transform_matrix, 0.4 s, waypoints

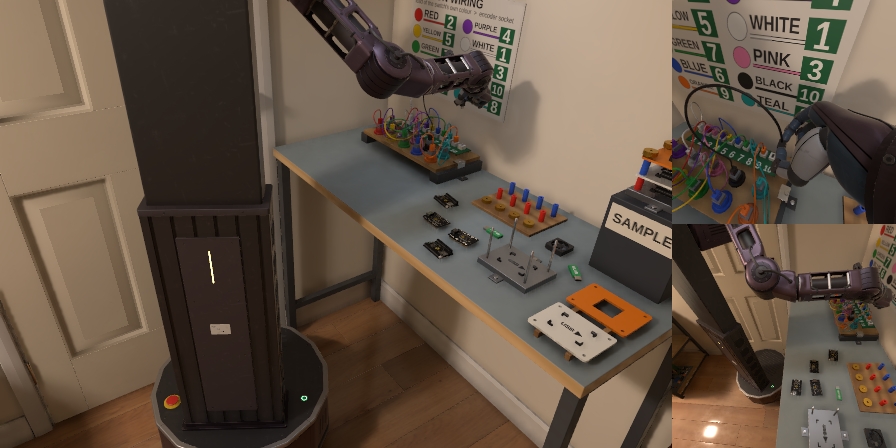R 233 -618 1008, 53 28 -80, 52 -86 4, 3, tips 14 28 90, 16 49 91, 5 38 52, -9 36 47, -18 35 43. Base. Camera -1058 -228 1446, 85 -4 -53, -4 -100 1
matrix: 0.676 0.516 0.527 0.233 0.432 -0.856 0.284 -0.618 0.598 0.036 -0.801 1.008; gripper: 0.003; thumb: 0.014 0.028 0.090; index: 0.016 0.049 0.091; middle: 0.005 0.038 0.052; ring: -0.009 0.036 0.047; little: -0.018 0.035 0.043
base: 0.000 0.000 0.000

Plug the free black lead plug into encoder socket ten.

matrix: 0.660 0.501 0.560 0.281 0.383 -0.866 0.323 -0.661 0.647 0.002 -0.763 0.986; gripper: 0.000; thumb: 0.017 0.044 0.081; index: 0.018 0.035 0.082; little: -0.018 0.034 0.043
